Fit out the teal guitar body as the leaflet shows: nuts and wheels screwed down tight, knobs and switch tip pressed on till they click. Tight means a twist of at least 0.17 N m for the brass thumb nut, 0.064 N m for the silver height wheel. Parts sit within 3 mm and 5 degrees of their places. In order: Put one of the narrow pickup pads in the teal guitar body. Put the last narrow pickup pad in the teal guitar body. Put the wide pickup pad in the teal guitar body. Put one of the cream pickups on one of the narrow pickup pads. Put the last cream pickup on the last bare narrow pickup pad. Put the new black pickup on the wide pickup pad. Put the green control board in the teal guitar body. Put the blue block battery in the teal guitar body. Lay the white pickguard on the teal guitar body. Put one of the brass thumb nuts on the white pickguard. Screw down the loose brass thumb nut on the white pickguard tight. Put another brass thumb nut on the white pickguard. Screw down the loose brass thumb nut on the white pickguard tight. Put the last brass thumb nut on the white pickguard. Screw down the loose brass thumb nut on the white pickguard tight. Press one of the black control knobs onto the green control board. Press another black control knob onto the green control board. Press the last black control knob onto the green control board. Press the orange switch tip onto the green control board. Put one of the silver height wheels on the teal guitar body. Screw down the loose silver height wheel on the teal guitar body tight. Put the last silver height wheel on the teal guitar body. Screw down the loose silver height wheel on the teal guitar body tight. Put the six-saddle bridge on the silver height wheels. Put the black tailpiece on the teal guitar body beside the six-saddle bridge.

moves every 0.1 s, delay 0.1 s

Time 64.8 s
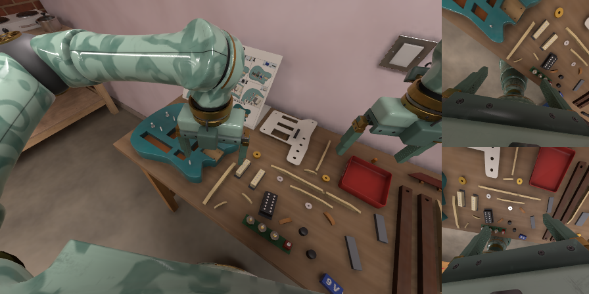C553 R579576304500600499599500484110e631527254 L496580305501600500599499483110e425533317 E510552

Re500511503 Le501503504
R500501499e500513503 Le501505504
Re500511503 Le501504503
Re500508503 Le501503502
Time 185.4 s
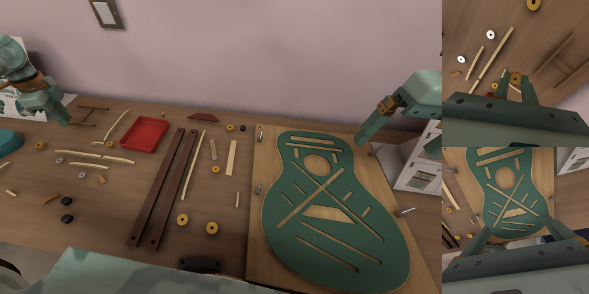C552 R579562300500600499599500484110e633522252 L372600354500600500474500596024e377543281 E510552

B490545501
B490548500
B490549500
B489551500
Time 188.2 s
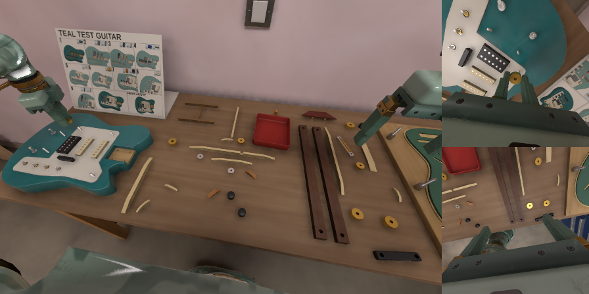C553 R579562300500600499599500484110e631522252 L372600354500600500474500596024e375543281 E510552

hold
hold
L498504502
L496509504
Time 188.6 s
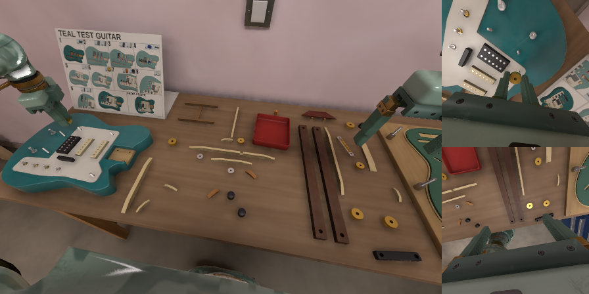C553 R579562300500600499599500484110e631522252 L372600354500600500474500596024e375543281 E510552

L496510505
L496508504
L497504502
hold
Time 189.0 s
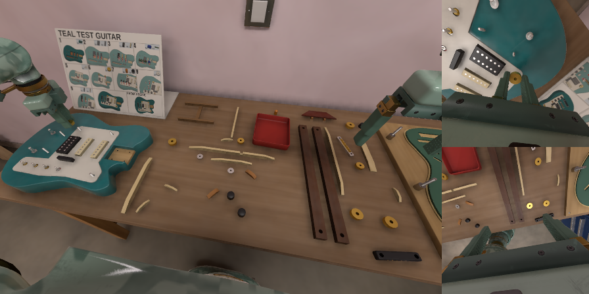C553 R579562300500600499599500484110e631522252 L370605356500600500474500596024e376545283 E510552

L500499499
L500499499500500499500
hold
hold
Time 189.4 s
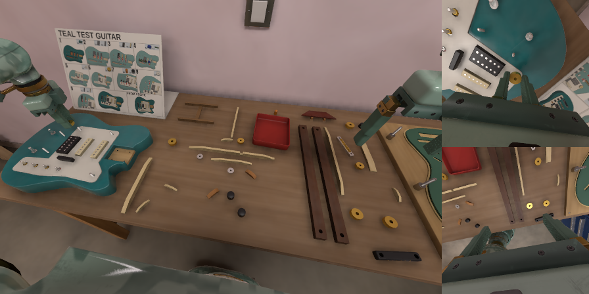C553 R579562300500600499599500484110e630522252 L370604356501600500474500596024e376545283 E510552

hold
hold
hold
L499499500
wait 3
L501500499
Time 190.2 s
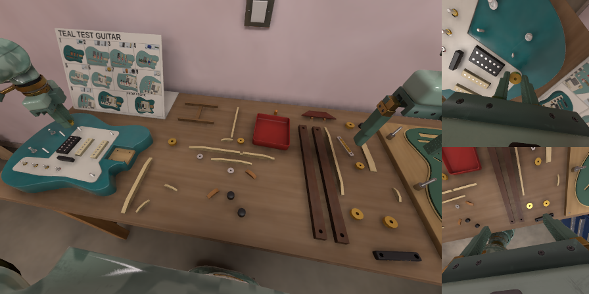C553 R579562300500600499599500484110e631522252 L370604356501600500474500596024e376545283 E510552

L503500500
L505501500
L505501501
L505501501
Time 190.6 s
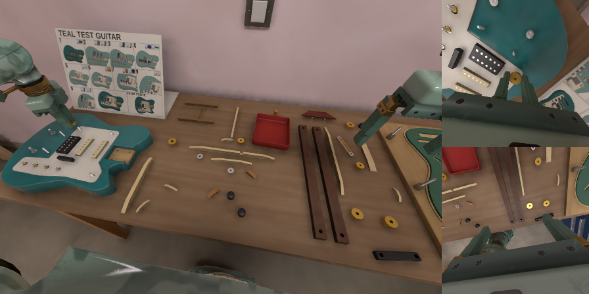C553 R579562300500600499599500484110e631522252 L371605356501600500474500596024e377545283 E510552

L505500501
L504501500
L502503500
L501505500
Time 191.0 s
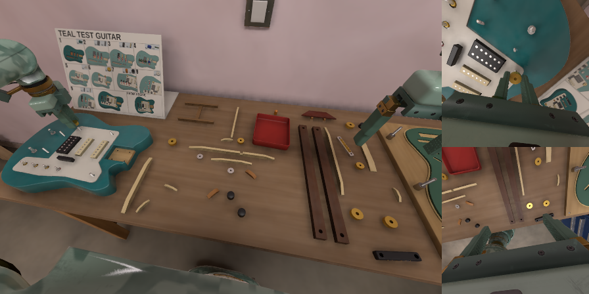C553 R579562300500600499599500484110e631522252 L373606356501600500474500596024e377545284 E510552

L500505500
L500504500
L500504499
L501505499
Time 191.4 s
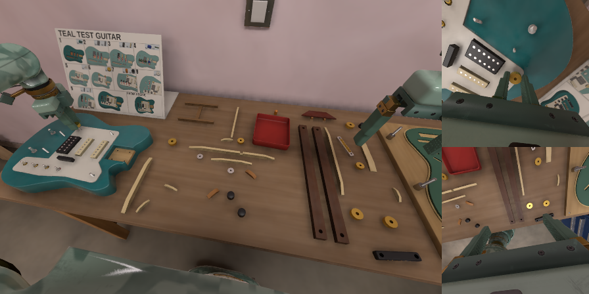C553 R579562300500600499599500484110e631522252 L373608356501600500474500596024e377546284 E510552

L500505499
L500504500
L500504500
L500503500
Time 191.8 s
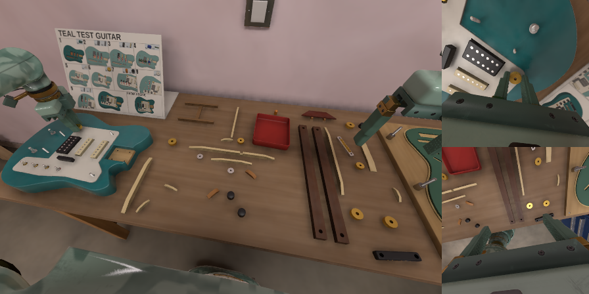C553 R579562300500600499599500484110e631522252 L373610356501600500474500596024e377547284 E510552

hold
hold
L500501499500524500500
L500501499501549500500
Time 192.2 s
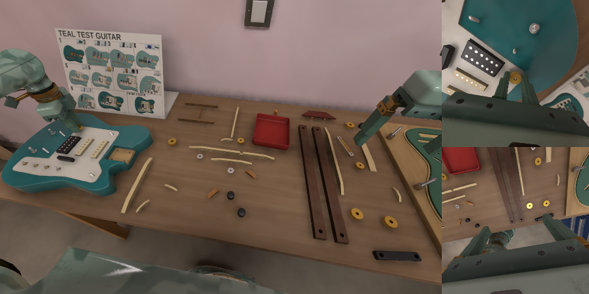C553 R579562300500600499599500484110e631522252 L373611356501600500477500597024e377547284 E510552

L500501499501559500500
L500501500500559501500
L500501500500560501500
L500501500500559500500
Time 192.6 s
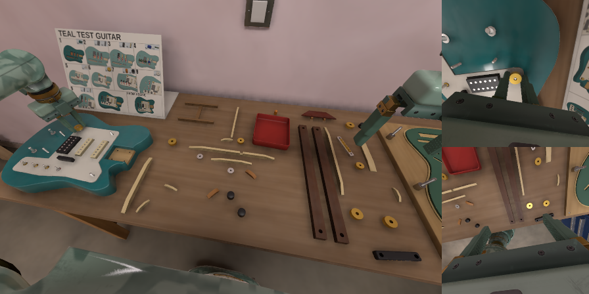C552 R579562300500600499599500484110e630522252 L373611356500600500559500581024e377549284 E510552

L500501499500559500500
L500501499500560500500
L500501500500560500500
L500501500500559500500e501501500
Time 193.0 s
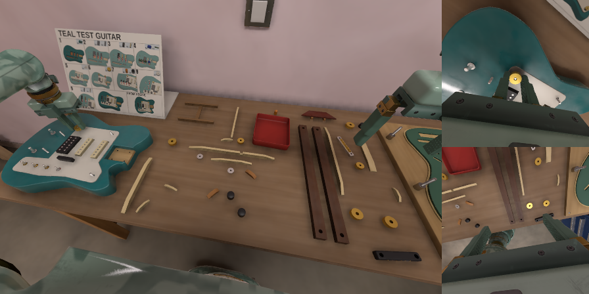C553 R579562300500600499599500484110e630522252 L373611356501600500600499505024e378550284 E510552

L500501500500559500500
L500500500500559500500
L500500500501559500500
L500500500501559500500
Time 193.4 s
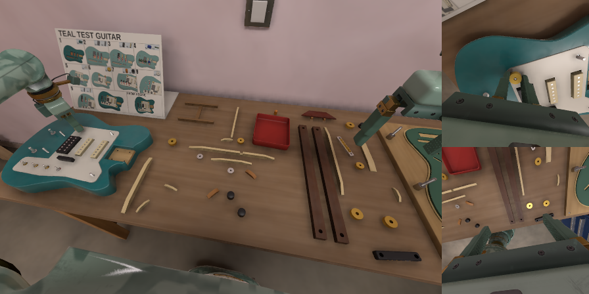C553 R579562300500600499599500484110e630522252 L373611356501600500567499426024e378551284 E510552

L500501500500559501500
L500501500501559501500
L500501500501560500500
L500501500500559500500e500500500
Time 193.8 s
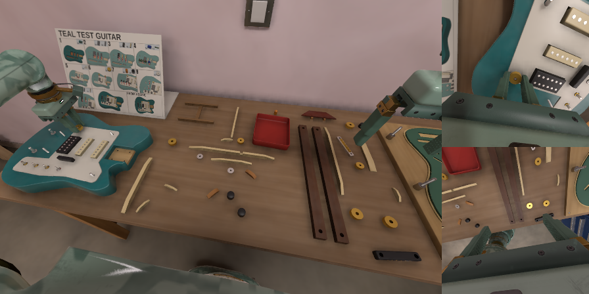C553 R579562300500600499599500484110e630522252 L373611356500600500496500400024e378553284 E510552

L500500500500559500500
L500500500500560500500
L500500500500560500500
L500500500501559500500
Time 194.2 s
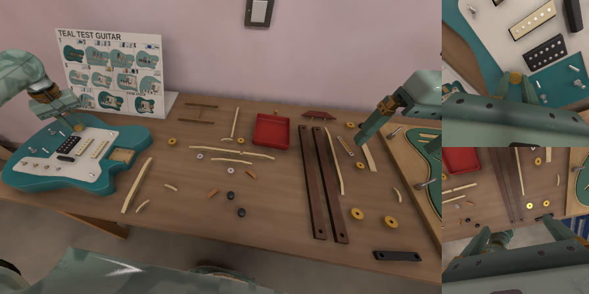C553 R579562300500600499599500484110e631522252 L373611356500600500414500449024e379553284 E510552

L500500500501559500500
L500500500500555500500
L500500500500535500500
L500500500500513500500
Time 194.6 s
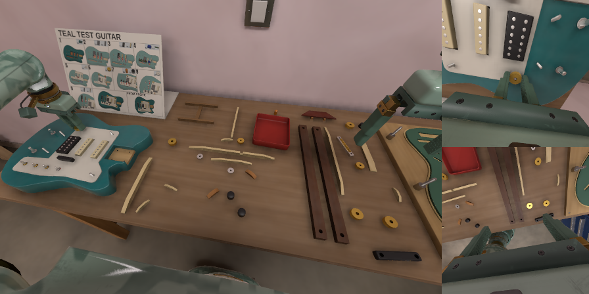C553 R579562300500600499599500484110e631522252 L373611356501600500404501527024e379555284 E510552

hold
hold
L500501500500500500514
L500501500500500500508
hold
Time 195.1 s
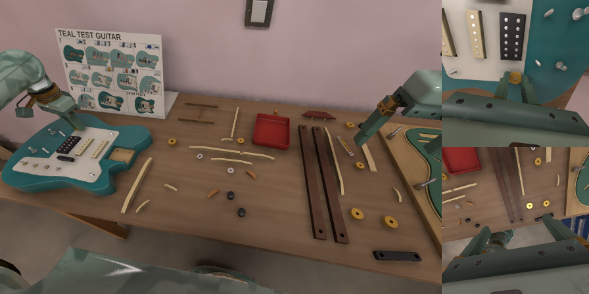C553 R579562300500600499599500484110e630522252 L373611356501600500405501532026e379555284 E510552

L500499499
L500499499500487500500
L500500499500465500500
L500500500500449500500
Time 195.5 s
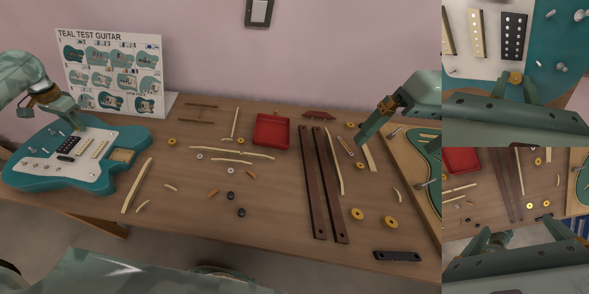C553 R579562300500600499599500484110e631522252 L373611356501600500403501525032e379555284 E510552

L500499500500444500500
L500499500500443500500
L500500499500443500500e498494500
L500500499500443500500
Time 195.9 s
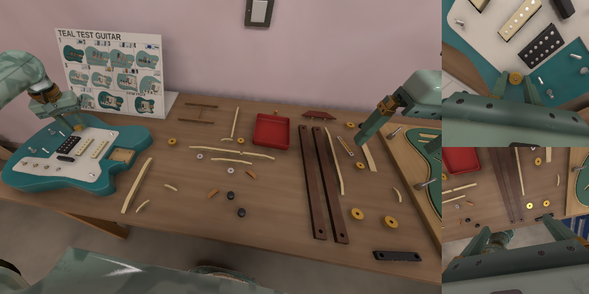C553 R579562300500600499599500484110e631522252 L373611356501600500414500449032e379554284 E510552

L500499499500443500500
L500499500500444500500
L500499500500444500500
L500500499500444500500
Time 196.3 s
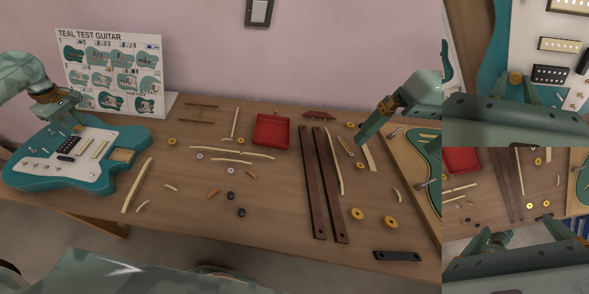C553 R579562300500600499599500484110e631522252 L373611356500600500482500402032e378552284 E510552

L500500499500443499500
L500499500500443499500
L500499500499443500500
L501500500499443500500
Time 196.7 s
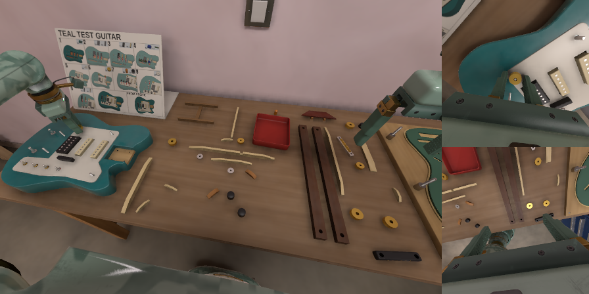C553 R579562300500600499599500484110e631522252 L373611356501600501561500421032e378551284 E510552

L501500500500443500500
L500499499500443500500
L499499499500444500500e499495500
L500500499500444500500
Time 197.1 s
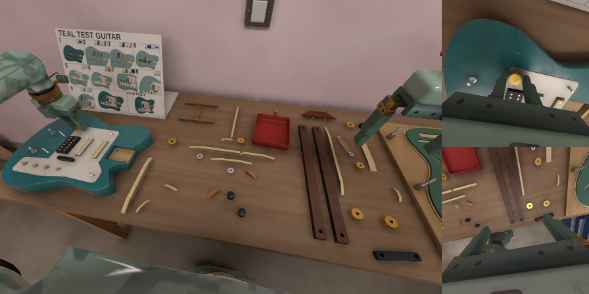C553 R579562300500600499599500484110e631522252 L373611356500600500600500494032e378551284 E510552

L500499500500443499500
L500499499500443499500
L500499500500442500500
L500500499500444500500
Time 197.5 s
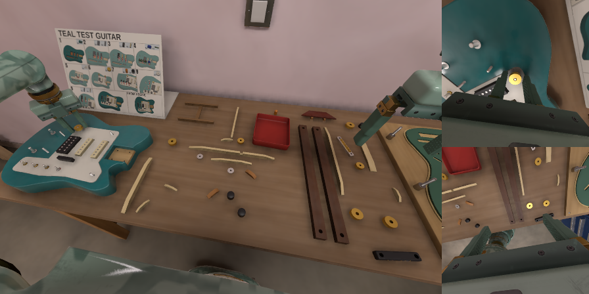C553 R579562300500600499599500484110e631522252 L373611356501600500571499571032e378549284 E510552

L500500499500444500500
L500499500500443500500
L500499500500443500500
L500500500500456500500e500496500
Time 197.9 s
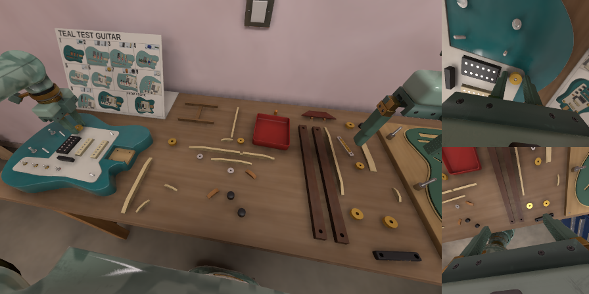C553 R579562300500600499599500484110e631522252 L373611356500600500505500600032e378548284 E510552

L500500499500479500500
hold
hold
L500499500500500500500
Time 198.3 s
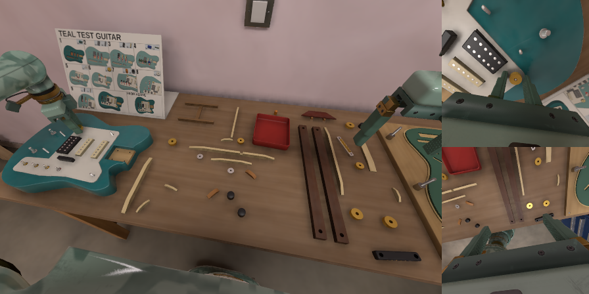C553 R579563300500600499599500484110e631522252 L373612356500600500456500590032e378547284 E510552

hold
hold
L500500499500500500468
hold
hold
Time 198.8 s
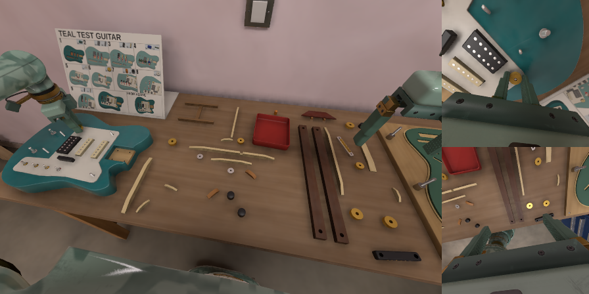C553 R579563300500600499599500484110e631522252 L373612356500600500455500589024e378547284 E510552

hold
L500500499500513500500
L500500499500536500500
L500500499500551500500
L500500499500556500500
